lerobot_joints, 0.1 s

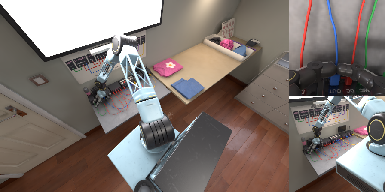R joints 27 65 31 97 -47 28 -55, 748 -16 28, 5 13 -99, 10 99 14, 0, tips 0 -13 158, 30 116 164, 0 9 160, -30 116 164. Torso joints 633. Base. Camera -10 151 995, 41 -42 -81, -72 -69 0
{"j1.pos": 27.3, "j2.pos": 65.5, "j3.pos": 31.2, "j4.pos": 96.9, "j5.pos": -46.8, "j6.pos": 27.8, "j7.pos": -54.6, "grip.pos": 0, "thumb_x.pos": 0.0, "thumb_y.pos": -12.7, "thumb_z.pos": 158.4, "index_x.pos": 30.3, "index_y.pos": 116.1, "index_z.pos": 164.4, "middle_x.pos": 0.0, "middle_y.pos": 8.6, "middle_z.pos": 160.5, "ring_x.pos": -30.3, "ring_y.pos": 116.3, "ring_z.pos": 164.3, "t1.pos": 632.9, "forward.pos": 0.0, "left.pos": 0.0, "turn_left.pos": 0.0}

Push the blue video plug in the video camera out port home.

{"j1.pos": 27.2, "j2.pos": 66.0, "j3.pos": 31.6, "j4.pos": 95.4, "j5.pos": -46.5, "j6.pos": 28.6, "j7.pos": -55.2, "grip.pos": 0, "thumb_x.pos": 0.0, "thumb_y.pos": -8.5, "thumb_z.pos": 156.1, "index_x.pos": 30.3, "index_y.pos": 117.1, "index_z.pos": 163.4, "middle_x.pos": 0.0, "middle_y.pos": 2.1, "middle_z.pos": 157.2, "ring_x.pos": -30.3, "ring_y.pos": 118.3, "ring_z.pos": 162.3, "t1.pos": 632.9, "forward.pos": 0.2, "left.pos": 0.0, "turn_left.pos": 0.0}
